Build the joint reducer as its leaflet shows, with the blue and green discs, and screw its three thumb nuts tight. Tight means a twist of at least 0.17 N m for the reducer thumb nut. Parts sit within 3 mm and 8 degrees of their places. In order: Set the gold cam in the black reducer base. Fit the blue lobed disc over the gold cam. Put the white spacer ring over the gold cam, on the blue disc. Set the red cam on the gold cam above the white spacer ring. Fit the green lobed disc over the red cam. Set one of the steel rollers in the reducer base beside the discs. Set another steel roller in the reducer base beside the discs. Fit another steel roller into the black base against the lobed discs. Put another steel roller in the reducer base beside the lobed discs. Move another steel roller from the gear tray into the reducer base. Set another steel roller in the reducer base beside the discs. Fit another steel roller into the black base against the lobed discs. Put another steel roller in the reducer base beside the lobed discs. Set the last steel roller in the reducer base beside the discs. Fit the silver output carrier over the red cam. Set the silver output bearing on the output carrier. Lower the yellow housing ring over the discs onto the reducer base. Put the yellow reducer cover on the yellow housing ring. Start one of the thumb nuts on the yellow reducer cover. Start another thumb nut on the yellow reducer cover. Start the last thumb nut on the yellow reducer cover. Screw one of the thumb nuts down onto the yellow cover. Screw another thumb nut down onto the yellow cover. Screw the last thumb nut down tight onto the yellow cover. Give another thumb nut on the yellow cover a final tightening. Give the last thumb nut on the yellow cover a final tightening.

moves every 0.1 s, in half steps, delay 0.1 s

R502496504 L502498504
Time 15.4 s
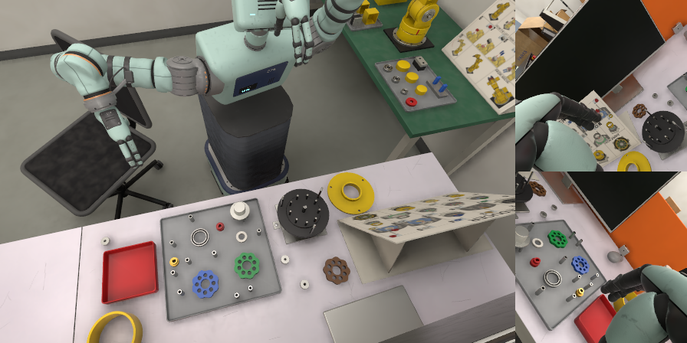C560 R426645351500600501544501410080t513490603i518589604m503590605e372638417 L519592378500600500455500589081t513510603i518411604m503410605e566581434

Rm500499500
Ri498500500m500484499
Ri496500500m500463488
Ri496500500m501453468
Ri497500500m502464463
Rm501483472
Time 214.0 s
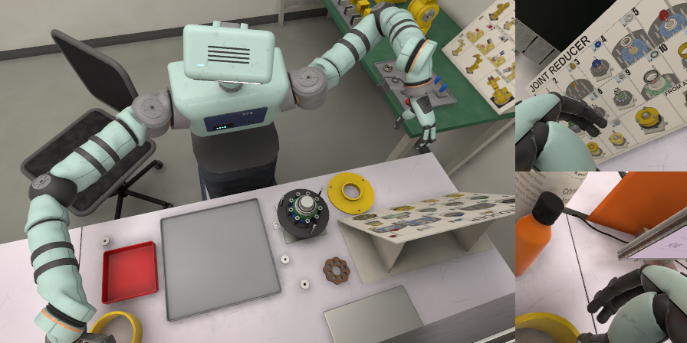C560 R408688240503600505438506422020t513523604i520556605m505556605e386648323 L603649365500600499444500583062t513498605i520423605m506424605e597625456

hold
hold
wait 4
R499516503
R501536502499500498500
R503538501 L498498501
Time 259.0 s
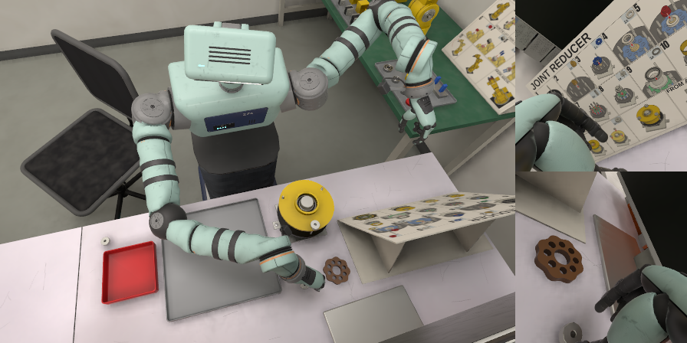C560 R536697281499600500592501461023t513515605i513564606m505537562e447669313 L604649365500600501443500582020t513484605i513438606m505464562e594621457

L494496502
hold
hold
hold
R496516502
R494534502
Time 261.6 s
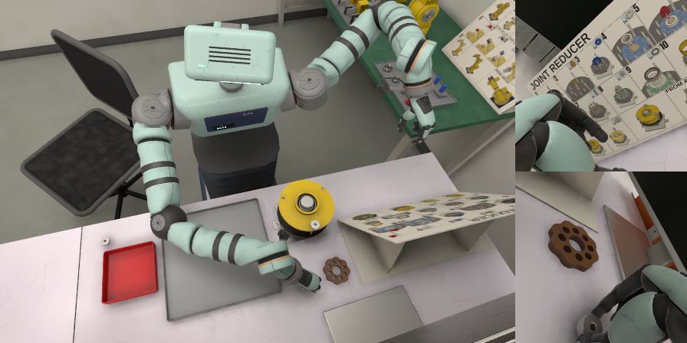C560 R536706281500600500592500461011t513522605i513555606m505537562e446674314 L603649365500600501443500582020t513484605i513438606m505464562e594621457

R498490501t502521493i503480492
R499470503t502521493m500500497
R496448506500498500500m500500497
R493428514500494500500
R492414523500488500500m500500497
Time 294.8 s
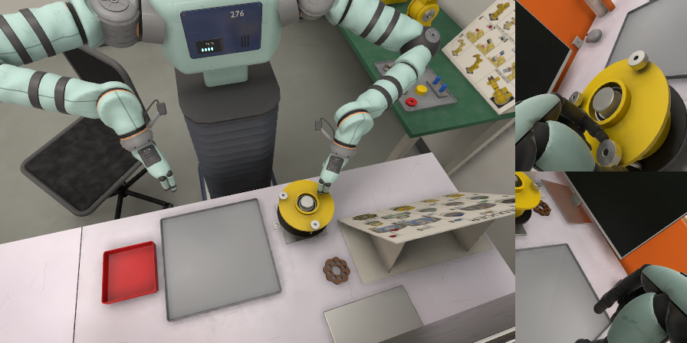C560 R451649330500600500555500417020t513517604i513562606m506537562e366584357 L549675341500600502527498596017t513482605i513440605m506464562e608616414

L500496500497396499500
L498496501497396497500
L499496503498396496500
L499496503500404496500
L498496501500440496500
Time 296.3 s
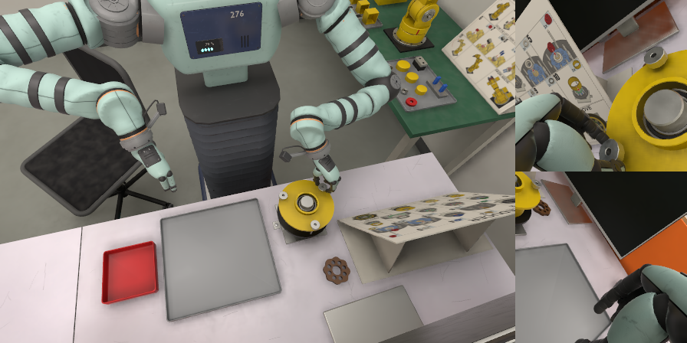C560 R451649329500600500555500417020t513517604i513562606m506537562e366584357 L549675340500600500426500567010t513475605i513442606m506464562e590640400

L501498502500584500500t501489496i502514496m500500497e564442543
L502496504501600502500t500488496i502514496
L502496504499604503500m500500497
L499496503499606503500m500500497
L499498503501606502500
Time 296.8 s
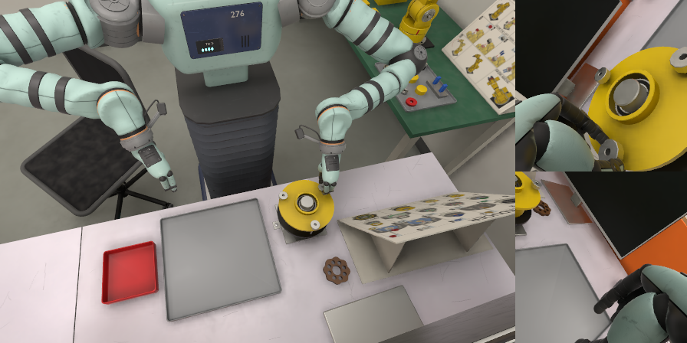C560 R451649330500600500555500417020t513517604i513562606m506537562e366584357 L549675340501600501498499600008t513474604i513444605m506464559e604626411

L499498503501602502500m500500497
L501496502499600503500
L503496501499600503500
L502496499501600502500t503489497m500500498
L500496500501602502500
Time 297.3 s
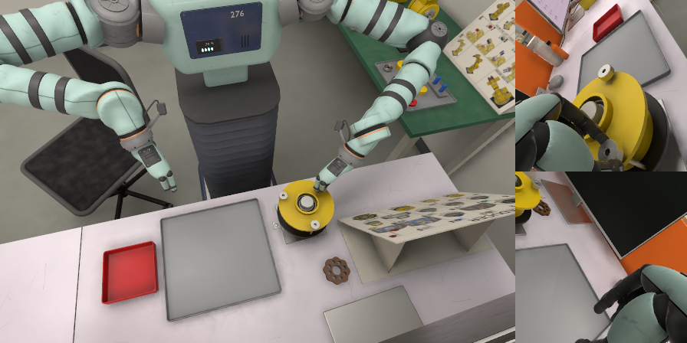C560 R451649329500600500555500417020t513517604i513562606m506537562e366584357 L550675340502600500581499558008t513474604i513444605m506464555e609611411

L499496503502602504500
L499496503501604502500t500488497m500499499
L499496503500604500500
L499496503502604499500
L499496503502604499500
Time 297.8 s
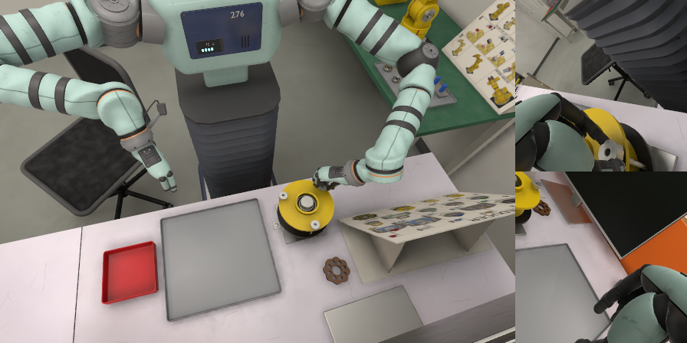C560 R451649329500600500555500417020t513517604i513562606m506537562e366584357 L550675340499600499594500465009t513475604i513444605m506463553e601615396

L499496503501602497500
L499496503501602497500
L499496503501604497500
L500496504499598498500
L502496504499564498500
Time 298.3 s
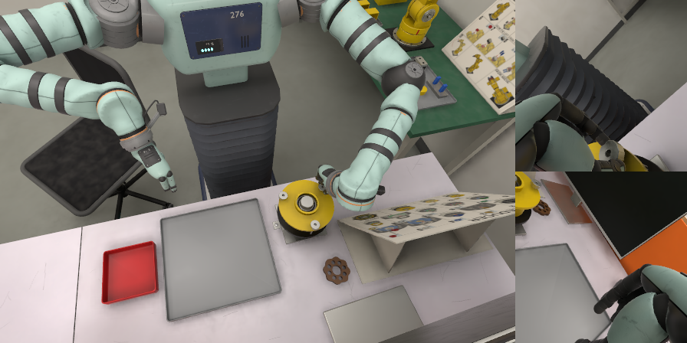C560 R451649329500600500555500417020t513517604i513562606m506537562e366584357 L549675340499600500524501403009t513476604i513445605m506463553e587614379

hold
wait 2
Lt500489497i501509498
Lt500496499i500503499
Lt500501500i500499500
L500498504500498500500t500501500
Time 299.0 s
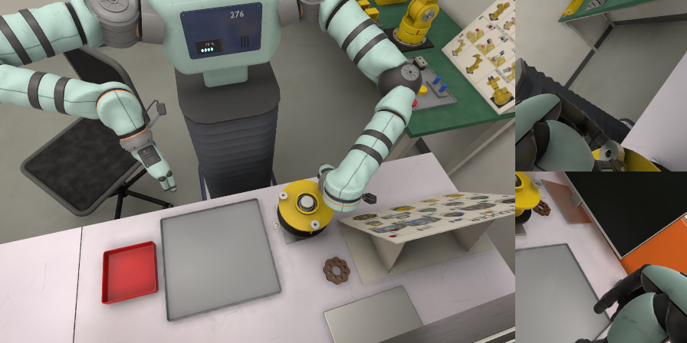C560 R451649329500600500555500417020t513517604i513562606m506537562e366584357 L549675340499600500505500400010t513476605i513444605m506463553e584613376

L499498503500492500500t500502500i500498500
L501496502500482500500t500502500i500498500
L501496502500450500500t500502500i500497500
L501498502500416500500i500499500
L502498504500400500500t500503500m500501503
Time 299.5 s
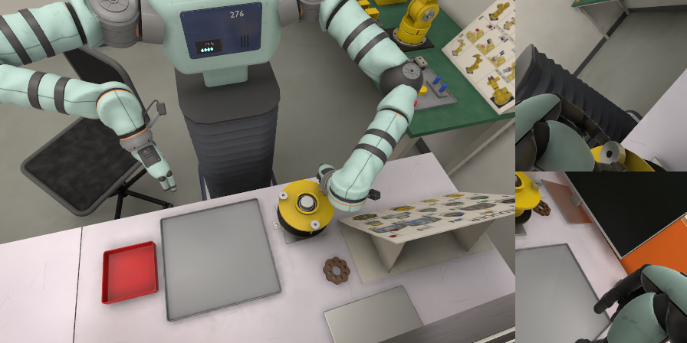C560 R451649329500600500555500417020t513517604i513562606m506537562e366584357 L549675340500600500524500403014t513479605i513442605m506463553e586614378

L502498504500398500500t500502500m500501506
L502498504498396501500i500499501m500501507
L499496503498396501500e551500570
L499496503499396503500i500499500m499499504
L501498502499398503500m500500502
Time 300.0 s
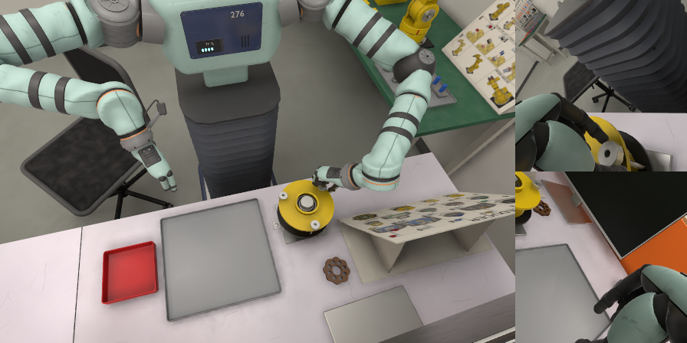C560 R451649330500600500555500417020t513517604i513562606m506537562e366584357 L549675340501600500594499465017t513481605i513440606m506464560e599615393

L501498502498396501500m500500502
L499498503498396501500m500500501
L497496503498400501500
L497496503498402501500
L495496504499402503500
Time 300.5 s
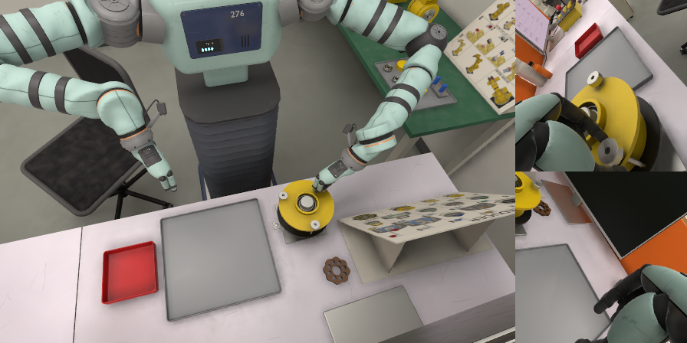C560 R451649330500600500555500417020t513517604i513562606m506537562e366584357 L550675340502600501582498558017t513481605i513440605m505464562e609610409

L495496504498402501500
L498496501496400500500
L498496501496398500500
L498496501497396499500
L498496501499396498500
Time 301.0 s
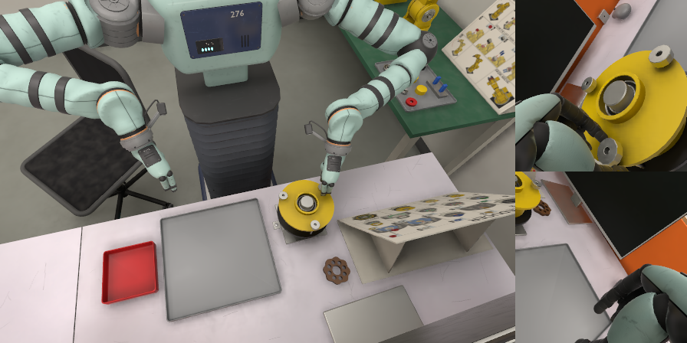C560 R451649330500600500555500417020t513517604i513562606m506537562e366584357 L549675341500600501502499600017t513481605i513440605m505464562e606620411

L498496501498396496500
L498496501498398496500e431562440
L496494502498432496500
L497494499498474496500
hold
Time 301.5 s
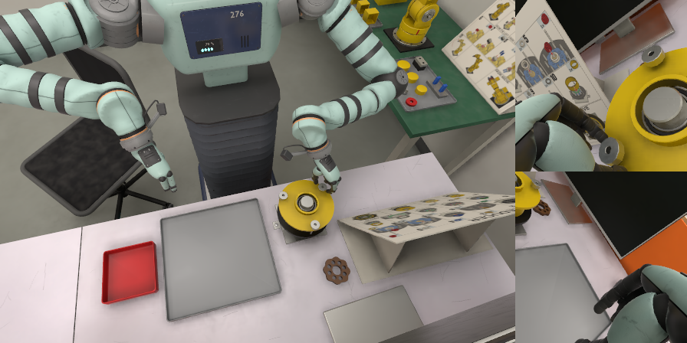C560 R451649329500600500555500417020t513517604i513562606m506537562e367584357 L549675340499600500424499565017t513481605i513440605m505464562e593636399

hold
Lt500497500i500501500
L499498503500502500500t500494500i500504500
hold
L501496502500504500500t500495500i500505500
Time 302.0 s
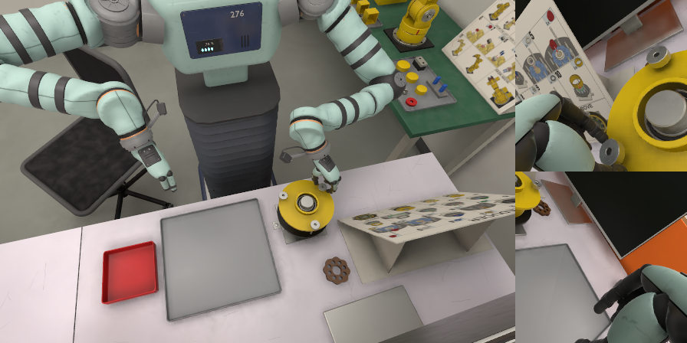C560 R451649330500600500555500417020t513517604i513562606m506537562e366584357 L549675340500600500423500564014t513479605i513441605m505464562e592636398

L501496502500508500500t500495500i500499500
L499498503500516500500t499499500i500501500
L500498504500548500500t500494498i501506499m500500499
L501498502500584500500t500490497i501513497m500500497
L503496501500600500500t501487496i502515496
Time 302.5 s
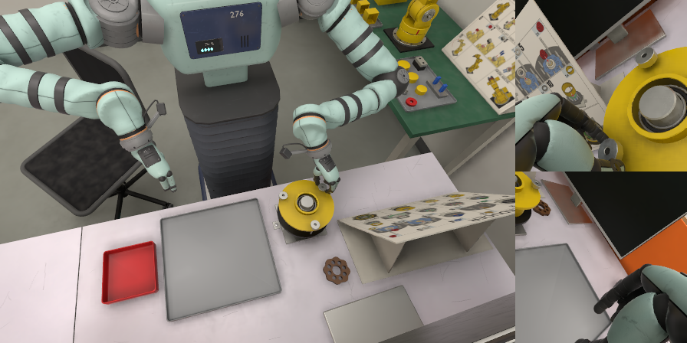C560 R451649329500600500555500417020t513517604i513562606m506537562e366584357 L549675340500600500436500577010t513475605i513442606m505464562e595634402

L501496502499604503500m500500497
L501498502499606503500t501486496i503514496m500500497e546426541
L499498503501604502500i502514496
L499496503501602502500m500500497
L501496502499600503500
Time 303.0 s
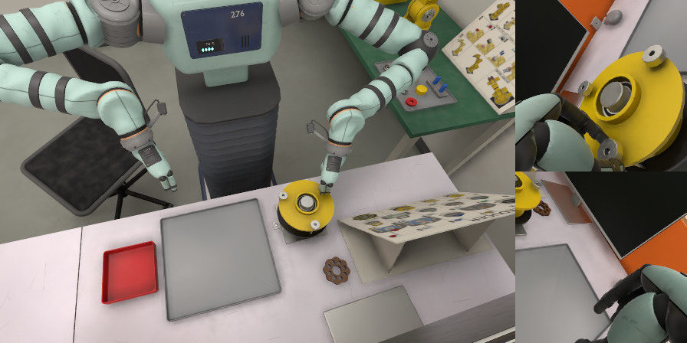C560 R451649330500600500555500417020t513517604i513562606m506537562e366584357 L549675340501600501528499596008t513474604i513443605m505464558e608616412

L503496501499598503500
L502496499501596502500m500500498
L500496500501598502500
L498496501502602504500
L498496501502604504500m500499498
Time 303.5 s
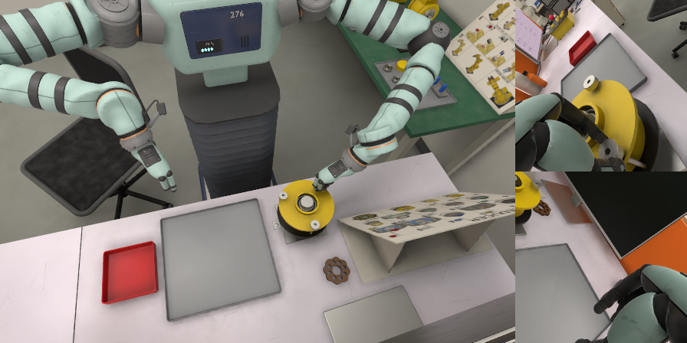C560 R451649330500600500555500417020t513517604i513562606m506537562e366584357 L550675340501600500594499534008t514474605i512443605m505464555e607609406

L496496502501604502500
L497496503500604500500
L497496503501604497500
L497496503501604497500
L499496503501604497500
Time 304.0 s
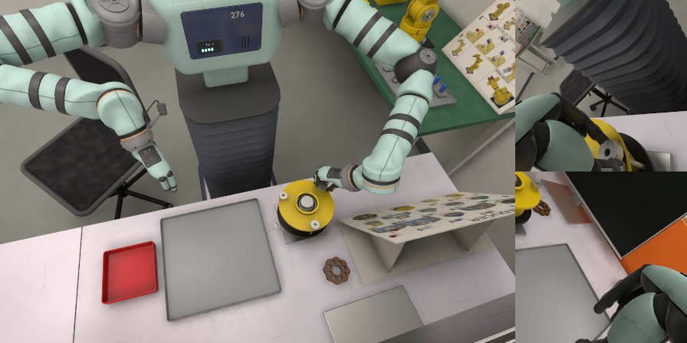C560 R451649329500600500555500417020t513517604i513562606m506537562e366584357 L550675340499600499581500441009t513475605i512444605m505463553e596614388

L499496503501602497500
L500496504499600498500
L500496504499570498500
L502496504501528497500
L502496504
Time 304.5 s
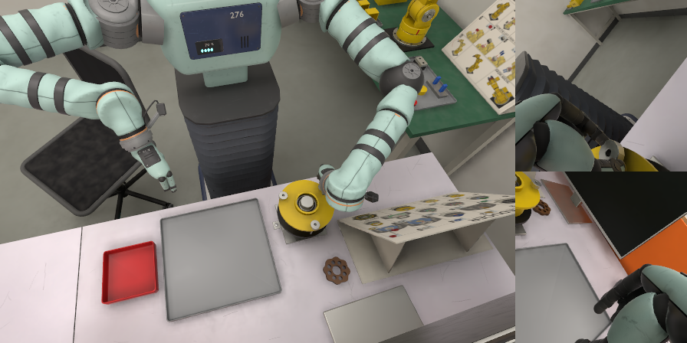C560 R451649329500600500555500417020t513517604i513562606m506537562e366584357 L549675340499600500507500400009t513475605i512445605m505463553e585613376

hold
Lt500487496i502511497
Lt500495499i501505499
Lt500501500i500499500
L502496504500498500500t500501500
L502496504500496500500t500501500i500498500
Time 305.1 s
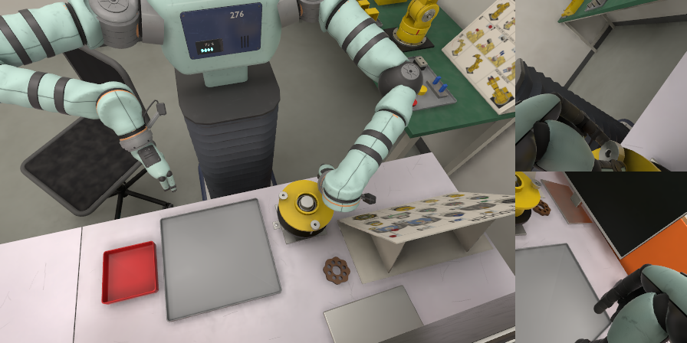C560 R451649329500600500555500417020t513517604i513562606m506537562e366584357 L549675340500600500505500400012t513477605i512444605m505463553e584612375

L501498502500494500500t500501500i500498500
L501498502500488500500t500504500i500496500
L499498503500458500500t500505499i500498500m500501504
L499498503500420500500t500503499m500500505
L502498504500402500500m500500505
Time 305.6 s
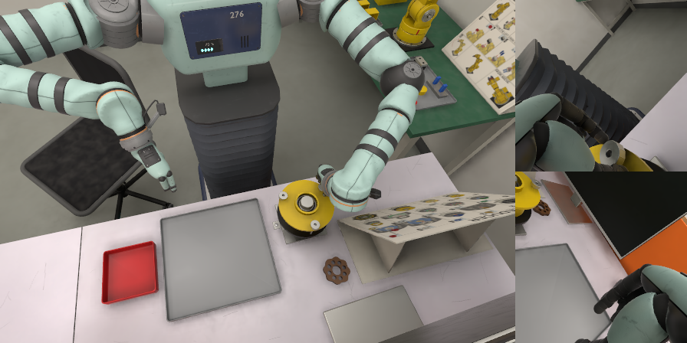C560 R451649329500600500555500417020t513517604i513562606m506537562e366584357 L549675340500600500529500404017t513482605i512440605m505463555e586613377

L502496504498398501500m500500505
L502496504498396501500m500500505e553502562
L502496504501396502500m500501503
L501498502499398503500m500500502
L499498503498398501500
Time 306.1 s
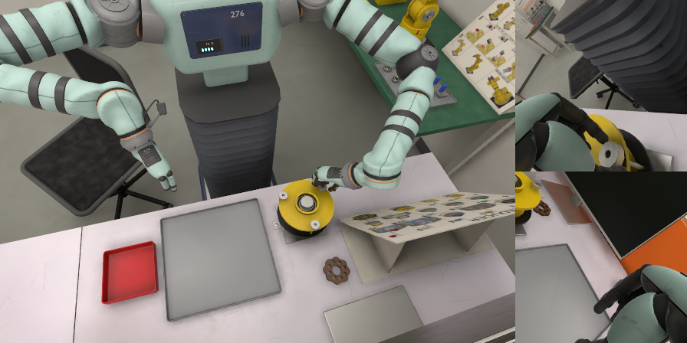C560 R451649330500600500555500417020t513517604i513562606m506537562e366584357 L549675340501600501596500470017t513482604i513440605m506464561e599614392

L499496503498396501500
L501496502498396501500e532470556
L501498502498400501500
L498498505498404501500
L494496507499406503500e508520534
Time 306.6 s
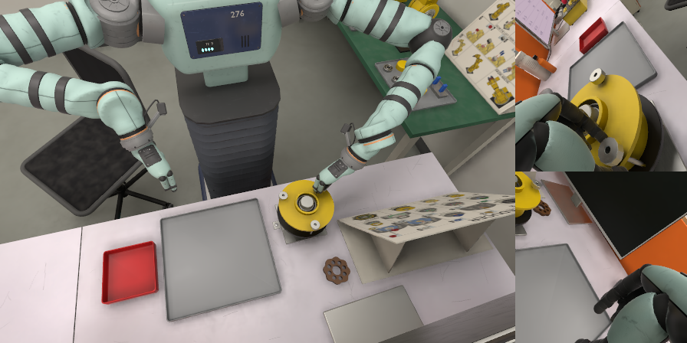C560 R451649330500600500555500417020t513517604i513562606m506537562e366584357 L550675340502600501579498562018t513482604i513440605m506463562e609608408

L493496505499402503500e496558528
L498496501497396499500
L499496498495394498500
L499496498495396498500
L498496501497396499500
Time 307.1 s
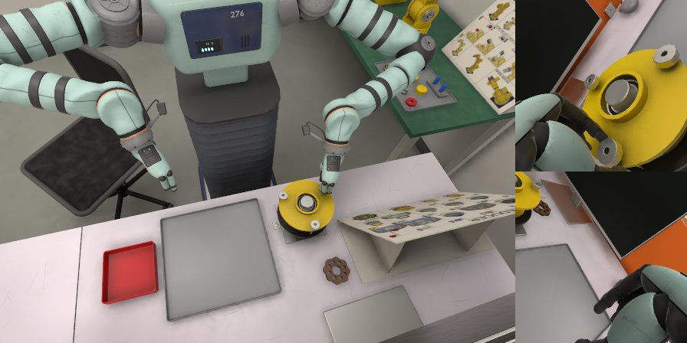C560 R451649330500600500555500417020t513517604i513562606m506537562e366584357 L549675340500600501495499600018t513482604i513440605m506463562e607620411

L499496503499396498500
L499496503501396497500
L496496502500424496500
L497496499498466494500
hold
